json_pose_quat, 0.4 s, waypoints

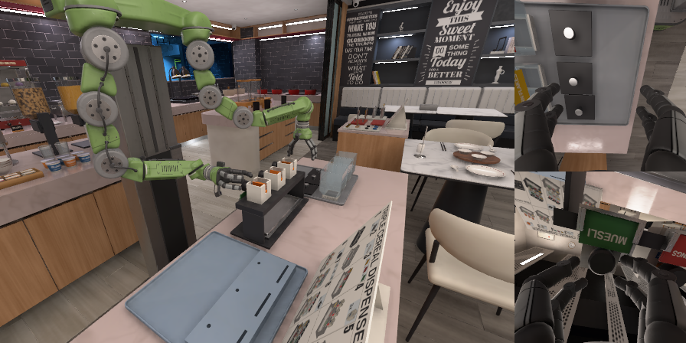R 413 9 197, 100 -1 1, 1 97 -25, 58, tips 19 -37 146, 18 37 147, -18 29 145, -18 -28 145. L 437 504 149, 0 0 -100, -100 0 0, 118, tips 18 66 147, 18 -67 147, -18 -67 147, -18 67 147. Base. Camera 863 -608 559, -50 77 -39, 85 53 -3
{"right": {"position": [0.413, 0.009, 0.197], "rotation": [0.703, -0.088, 0.700, -0.093], "gripper": 0.058, "thumb": [0.019, -0.037, 0.146], "index": [0.018, 0.037, 0.147], "middle": [-0.018, 0.029, 0.145], "ring": [-0.018, -0.028, 0.145]}, "left": {"position": [0.437, 0.504, 0.149], "rotation": [0.000, 0.707, -0.708, 0.001], "gripper": 0.118, "thumb": [0.018, 0.066, 0.147], "index": [0.018, -0.067, 0.147], "middle": [-0.018, -0.067, 0.147], "ring": [-0.018, 0.067, 0.147]}, "base": [0.000, 0.000, 0.000]}

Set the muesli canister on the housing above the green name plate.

{"right": {"position": [0.405, 0.009, 0.198], "index": [0.018, 0.038, 0.146], "middle": [-0.018, 0.037, 0.146], "ring": [-0.018, -0.037, 0.147]}, "left": {"thumb": [0.018, 0.067, 0.147]}}
